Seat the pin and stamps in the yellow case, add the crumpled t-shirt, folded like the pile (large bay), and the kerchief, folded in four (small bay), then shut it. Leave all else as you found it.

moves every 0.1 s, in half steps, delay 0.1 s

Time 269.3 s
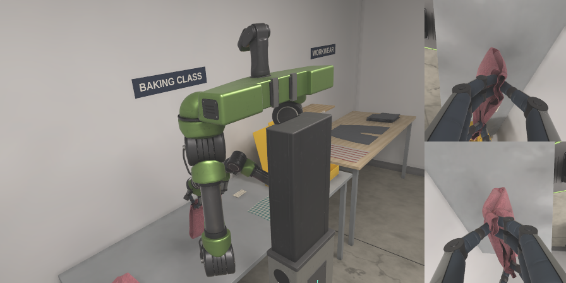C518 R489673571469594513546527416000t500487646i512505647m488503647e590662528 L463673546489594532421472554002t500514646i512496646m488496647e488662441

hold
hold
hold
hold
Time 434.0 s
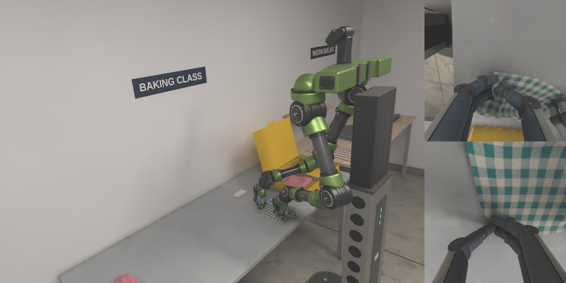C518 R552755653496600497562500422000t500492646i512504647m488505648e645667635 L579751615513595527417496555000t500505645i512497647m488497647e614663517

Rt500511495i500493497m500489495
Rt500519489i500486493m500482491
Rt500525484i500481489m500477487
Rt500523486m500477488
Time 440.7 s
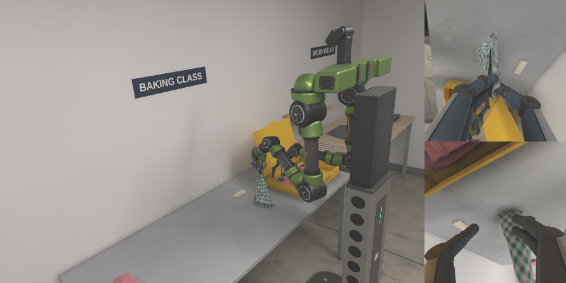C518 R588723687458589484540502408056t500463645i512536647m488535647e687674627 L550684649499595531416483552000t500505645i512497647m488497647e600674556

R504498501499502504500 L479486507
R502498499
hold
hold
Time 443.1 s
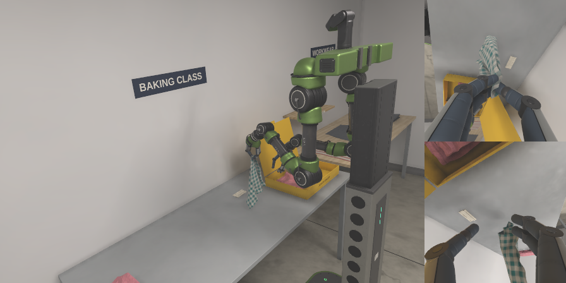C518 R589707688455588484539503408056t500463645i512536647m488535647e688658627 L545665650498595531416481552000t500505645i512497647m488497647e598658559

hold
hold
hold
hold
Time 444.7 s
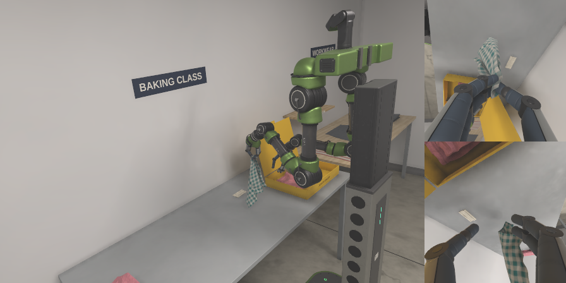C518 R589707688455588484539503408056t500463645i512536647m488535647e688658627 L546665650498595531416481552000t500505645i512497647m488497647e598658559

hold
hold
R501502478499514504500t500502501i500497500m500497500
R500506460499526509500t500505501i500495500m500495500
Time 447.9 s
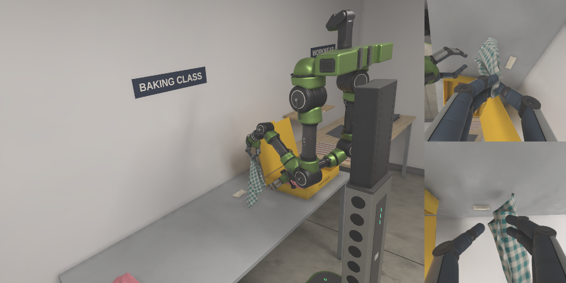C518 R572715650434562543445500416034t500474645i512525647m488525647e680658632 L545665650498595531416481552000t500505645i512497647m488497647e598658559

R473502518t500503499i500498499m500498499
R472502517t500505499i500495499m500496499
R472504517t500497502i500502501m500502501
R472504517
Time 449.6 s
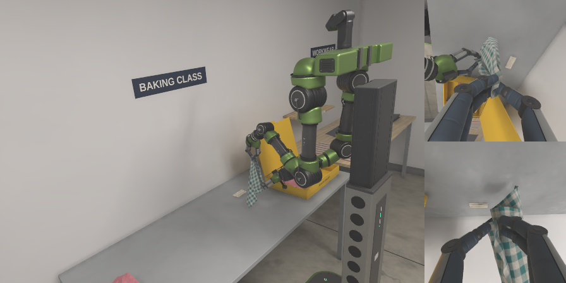C518 R562717655434562543445500416012t500486646i512514647m488516646e670657631 L545665650498595531416481552000t500505645i512497647m488497647e598658559

Rt500505500i500495500m500496500
Rt500505500i500495500m500496500
Rt500505500i500495500m500496500
Rt500505500i500495500m500496500
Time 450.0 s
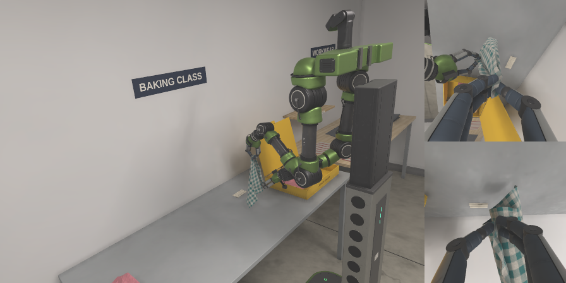C518 R562717655434562543445500416001t500492646i512508647m488511646e670657631 L545665650498595531416481552000t500505645i512497647m488497647e598658559

Rt500505500i500495500m500496500
Rt500505500i500495500m500495500
Rt500505499i500494499m500495500
Rm500495500
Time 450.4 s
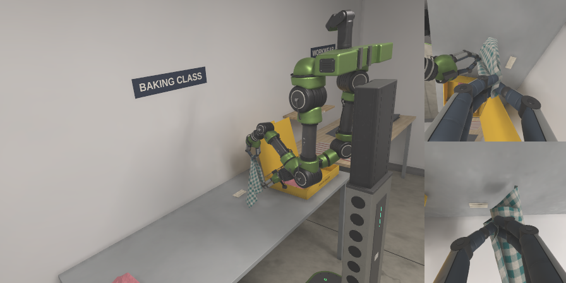C518 R562717655434562543445500416000t500494647i512506648m488508647e670657631 L545665650498595531416481552000t500505645i512497647m488497647e598658559

Rt500503499m500494500
Rm500493500
Rt500509496i500492497m500494497
Rt500518491i500485493m500487493
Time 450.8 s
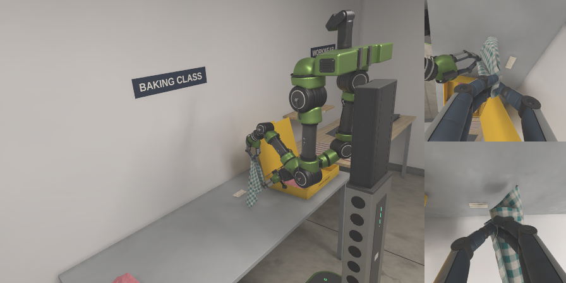C518 R562717655434562543445500416000t500494647i512505648m488505648e670657631 L545665650498595531416481552000t500505645i512497647m488497647e598658559

Rt500526485i500479489m500481489
Rt500526484i500478488m500480489
hold
hold
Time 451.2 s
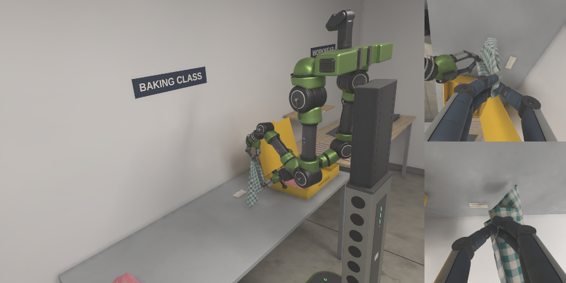C518 R562717655434562543445500416000t500497646i512504647m488505647e670657631 L545665650498595531416481552000t500505645i512497647m488497647e598658559

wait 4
R514488510500492494500 L497504491
R527476522502484487500 L490510484
R537468531502478482500 L486514478
R540466534501476480500 L484516478
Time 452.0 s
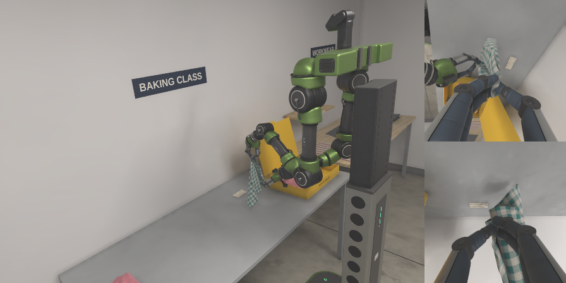C518 R564715658435565539450502413000t500497646i512503647m488505647e676658632 L544666649498595531416482552000t500505645i512497647m488497647e599658557

R540466534501476480500i500480489 L484516478
R539466533502476482500 L484518478
R539466533502476482500 L484516478
R537466531502474482500 L483518476
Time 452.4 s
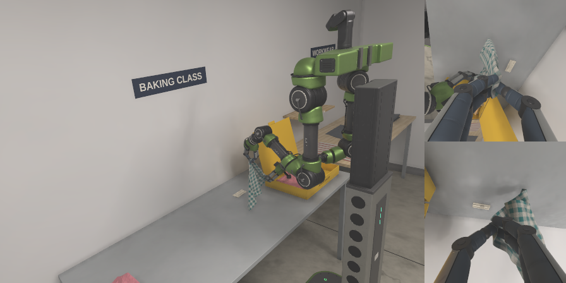C518 R571709663438573530464508407000t500497646i512503647m488505647e685658633 L541669645498595531417481552000t500505645i512497647m488497647e601658555

R527462528503472480500 L489518481499498498500
R516460526506470476500 L494520483497498499500
R506456523508468476500 L498522488497498499500
R504456524508466474500 L500524487497498499500
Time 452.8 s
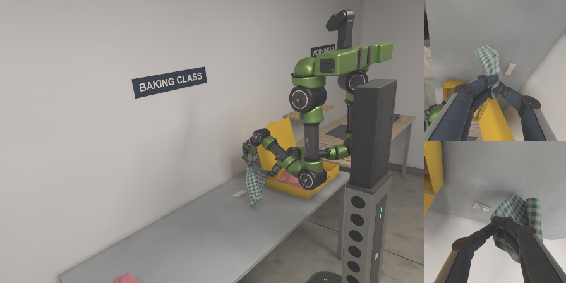C518 R576703668444580521482513403000t500497646i512503647m488505647e689658632 L539673642499595530416483551000t500505645i512497647m488497647e603658553

R504456524508466476500 L500522487
R504456524508466476500 L500522487499498498500
R506456521508466476500 L502522487499498496500
R504454522508466474500 L502522489
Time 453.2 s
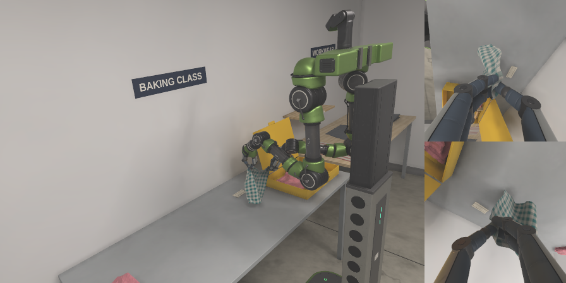C518 R576696673453587514504519402000t500497646i512502647m488505647e687658631 L538677640500596529415484551000t500505645i512497647m488497647e604657552

R504456522508466474500 L500522489497498499500
R504456524508468474500 L498522490497498499500
R504456522508466474500 L500522487497496497500
R500458519506468476500 L501522485
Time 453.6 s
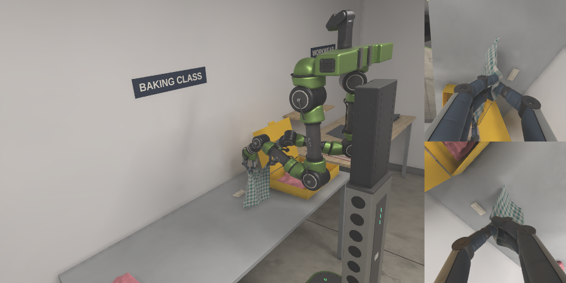C518 R577688677465593510527520406000t500497645i512502647m488505647e681658632 L538681639501596528414486550000t500505645i512497647m488497647e605657551

R485472512508472482500 L507516472497494497500
R468488501507476489500 L515510458496490495500
R456498495508480493500 L520504448495488493500
R450502492507480495500 L520504444495488493500
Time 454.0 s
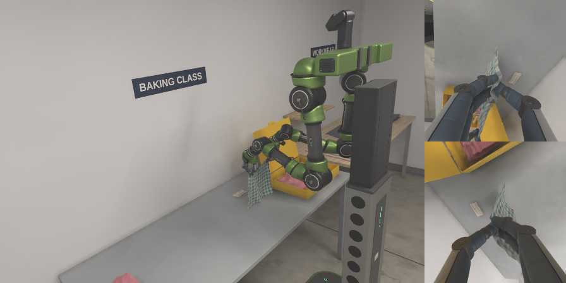C518 R574684679473596509543520412000t500497645i512502647m488505647e676658634 L539684635502596527412489547000t500505645i512497647m488497647e607657548

R450504491507482495500 L519502442495488493500
R450504491508482497500 L520504444495486493500
R448504487506484498500 L523504451496486495500
R449502482504486499500 L526504459496486495500
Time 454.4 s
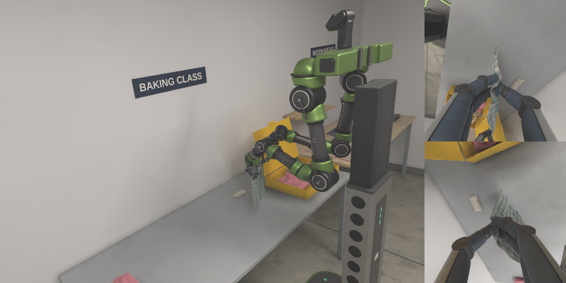C518 R565685677475596510553522418000t500497645i512502647m488505647e669657636 L542685625504597525409494540000t500505645i512497647m488497647e613655543

R448502479504488499500 L529504464496486495500
R448502479504488499500 L529504464494486496500
R448502479504488501500 L529504464494486496500
R447502477503488501500 L528504466494486496500
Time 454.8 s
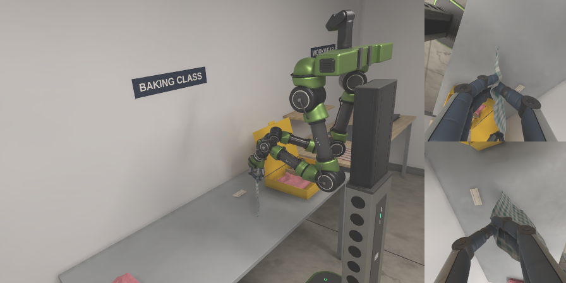C518 R555686674476596510561523424000t500497645i512502647m488505647e660656637 L547686617505597522405498531000t500504645i512497647m488497647e618653537

R448504474502490499500 L528504471495486498500
R449502470504490499500 L528504477495488498500
R450504467504490499500 L525504480496488499500
R452502466504490499500 L525504480495488498500
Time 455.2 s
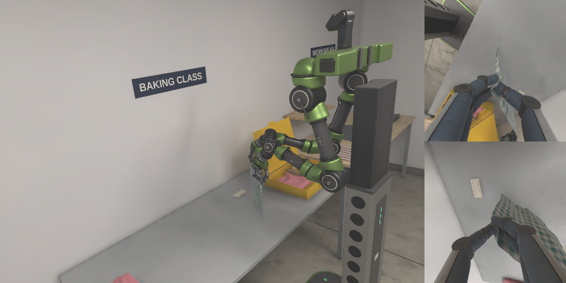C518 R546687670476596510565524428000t500497645i512502647m488505647e655654637 L551687613505598520403500524000t500504645i512497647m488497647e620652533

R451502465504490499500 L525504480495486498500
R454502468504492499500 L524502483497488499500
R468500476502494499500 L517502488497490499500
R485500488 L510500492
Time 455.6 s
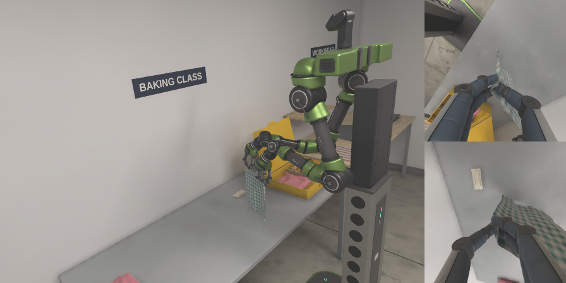C518 R537687664476596511569525432000t500497645i512502647m488505647e647652636 L555687610505598518401502517000t500504645i512497647m488497647e621650529

hold
hold
hold
hold
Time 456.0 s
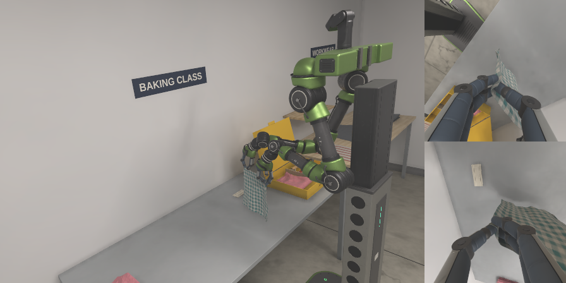C518 R535688662476596511570525433000t500497645i512502647m488506647e646651636 L556688609505598517401502515000t500505645i512497647m488498647e621650528

hold
hold
hold
hold
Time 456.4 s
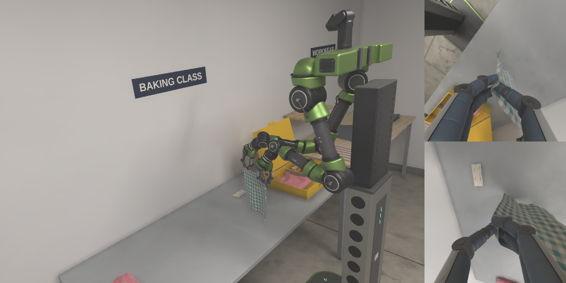C518 R535688662476596511570525433000t500497645i512502647m488506647e646651636 L556688609505598517401502515000t500505645i512497647m488498647e621650528

hold
hold
hold
hold
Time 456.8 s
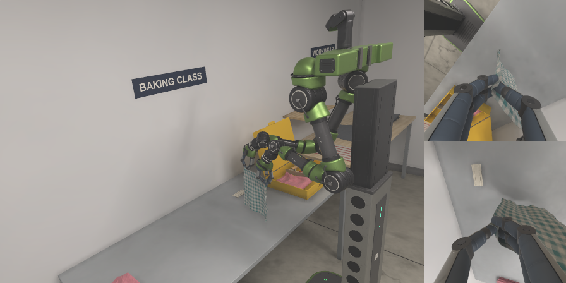C518 R535688662476596511570525433000t500497645i512502647m488506647e646651636 L556688609505598517401502515000t500505645i512497647m488498647e621650528

hold
hold
hold
hold
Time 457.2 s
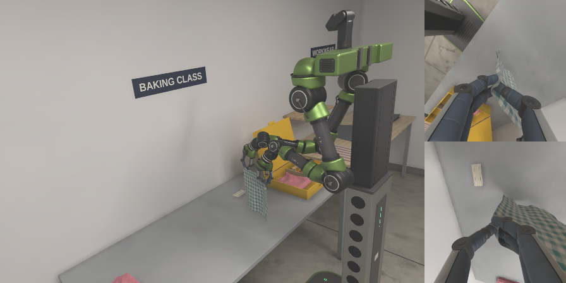C518 R535688662476596511570525433000t500497645i512502647m488506647e646651636 L556688609505598517401502515000t500505645i512497647m488498647e621650528

hold
hold
hold
hold
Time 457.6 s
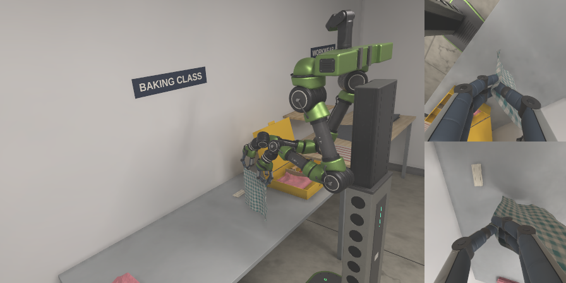C518 R535688662476596511570525433000t500497645i512502647m488506647e646651636 L556688609505598517401502515000t500505645i512497647m488498647e621650528

hold
hold
hold
hold
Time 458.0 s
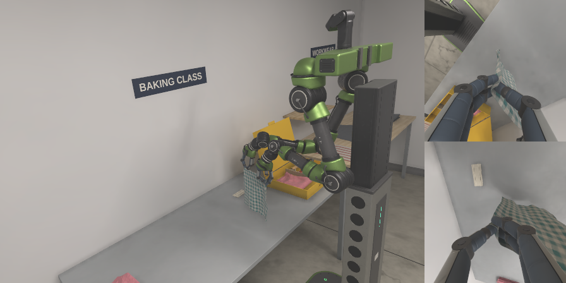C518 R535688662476596511570525433000t500497645i512502647m488506647e646651636 L556688609505598517401502515000t500505645i512497647m488498647e621650528

hold
hold
hold
hold
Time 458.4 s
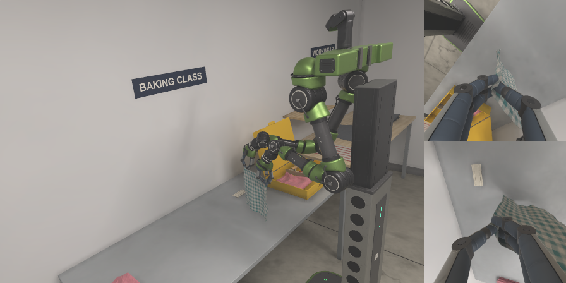C518 R535688662476596511570525433000t500497645i512502647m488506647e646651636 L556688609505598517401502515000t500505645i512497647m488498647e621650528

R503506501e498508501 L504508499e502506499
R503520501e498520501 L504522499e502520499
R503532501e498532501 L504532499e502532499
R503530501e498532501 L502530499e500534500
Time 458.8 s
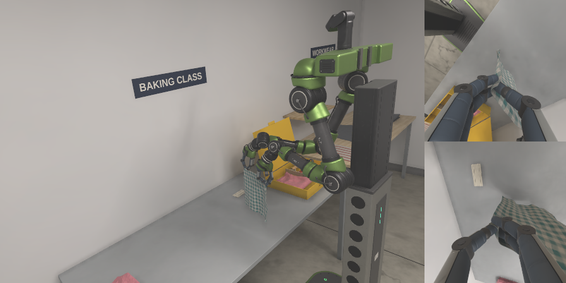C518 R535690662476596511570525433000t500497645i512502647m488506647e646654636 L556690609505598517401502515000t500505645i512497647m488498647e621653528

Le500522500
hold
L504500499
R504500501
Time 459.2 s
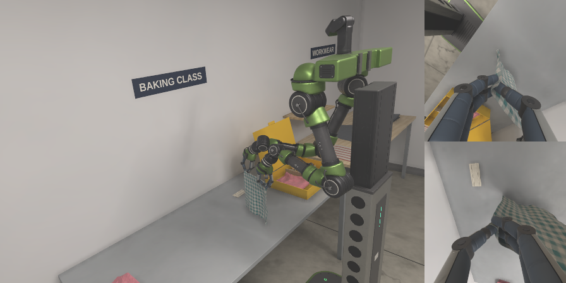C518 R535693662476596511570525433000t500497645i512502647m488506647e645656636 L556693609505598517401502514000t500505645i512497647m488498647e621655528

hold
hold
hold
R512502504503500501500 L512504504
R524508508505500502500 L522508507
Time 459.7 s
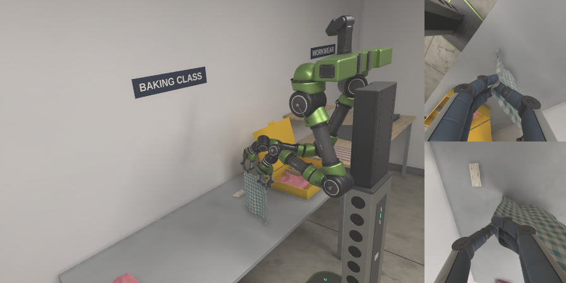C518 R535693662476596511570525434000t500497645i512502647m488506647e646657636 L556693609505598517401502514000t500505645i512497647m488498647e620655528

R533512509506500504500 L529512511
R534512511506502504500 L534512511
R534514511 L536514510
R534514513 L536516510
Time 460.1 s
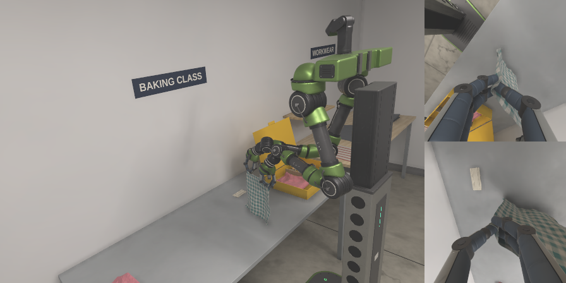C518 R541695664474595515569529434000t500497645i512502647m488506647e652659635 L561695611504598517401502515000t500505645i512497647m488498647e617655524

R534516513501500502500 L534516513
R535516515 L534516513
R536516512 L536516512
R537518514 L538516512
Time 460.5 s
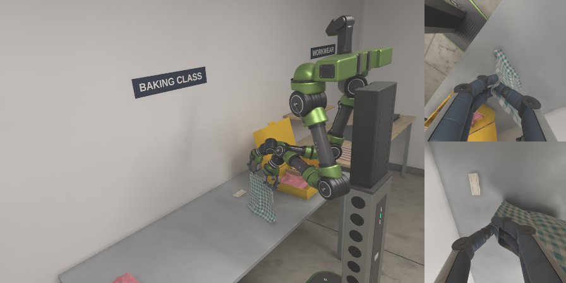C518 R546698667473595515569530434000t500497645i512502647m488506647e658661635 L567699613505598517401502515000t500505645i512497647m488498647e613654521

R543524514t500523486 L543524514
R549530518 L549530516
R554536519 L554536519
R554538521 L556536520
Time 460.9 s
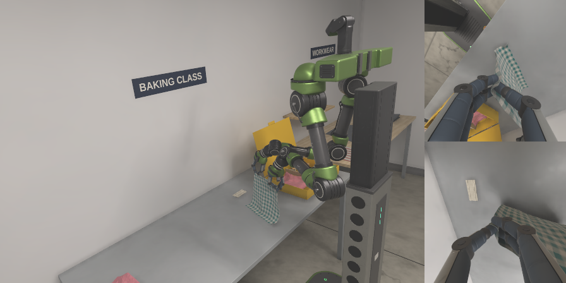C518 R554704670473595515569529434000t500497645i512502647m488506647e666662635 L574704616504598517401502514000t500505645i512497647m488498647e605654520

R554538521 L556538520
R554538521 L556538520
R554540521 L554540519
R552540520 L553540517
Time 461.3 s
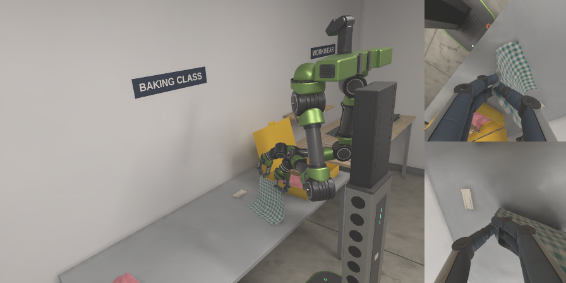C518 R562710673473595515569529434000t500497645i512502647m488506647e672663634 L583710620504598517401502515000t500505645i512497647m488498647e599655521

R549540518 L551540518
R549542518 L551540518
R549542518 L551542518
R550542520 L551542518
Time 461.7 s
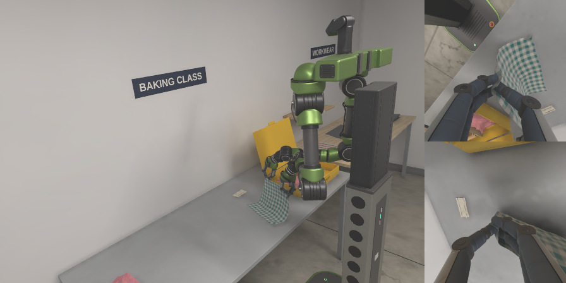C518 R572718677473595515569529434000t500497645i512502647m488506647e681663632 L592718624504598517401502514000t500505645i512497647m488498647e592657527

R547542519 L547542517
R545542518 L544540516
R542542515 L542542515
R539538514 L541538513
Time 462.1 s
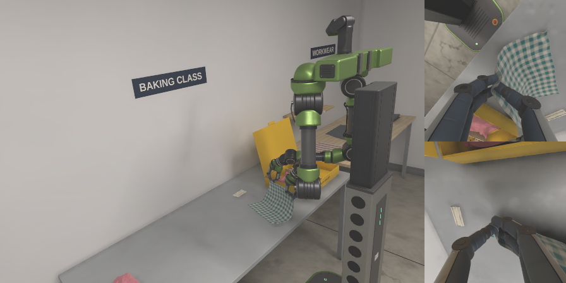C518 R580725680473595514569529434000t500497645i512502647m488506647e686663630 L600725627504598517401502515000t500505645i512497647m488498647e590659533

R527528509 L528526507
L514512503
R504502501 L504504499
hold
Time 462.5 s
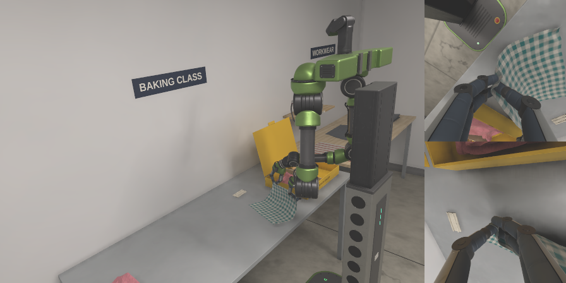C518 R583729681473595514569529434000t500497645i512502647m488506647e688663630 L604729628504598517401502515000t500505645i512497647m488498647e590660536

hold
R483498495502500499500 L486498497499502498500
R466498493504500499500 L472498493501502496500
R452498492506500498500 L461498491500502494500
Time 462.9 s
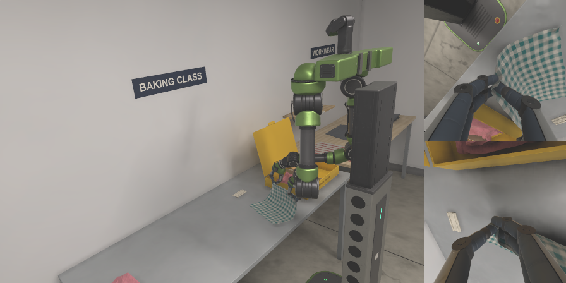C518 R581729681474595515569530434000t500497645i512502647m488506647e686663630 L602729628506598517401503515000t500505645i512497647m488498647e590660534

R450496491506500498500 L458498490499500492500
R448496491505500496500 L457496492499500492500
R450496491505500496500 L456498490500502494500
R450502486 L457502486
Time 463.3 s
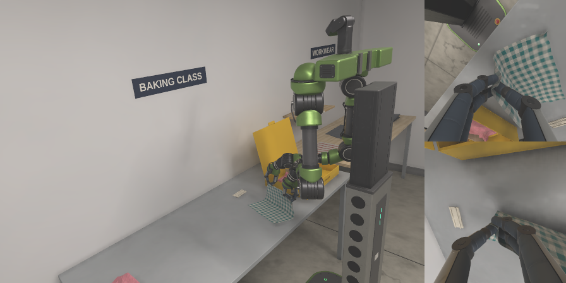C518 R572729679476595518570530435000t500497645i512502647m488506647e678663633 L594729627511598517402508516000t500505645i512497647m488498647e594659530

R451508482 L456508480
R451512475 L455512476500500500500
R451512475 L454514474
R449512476 L454516474
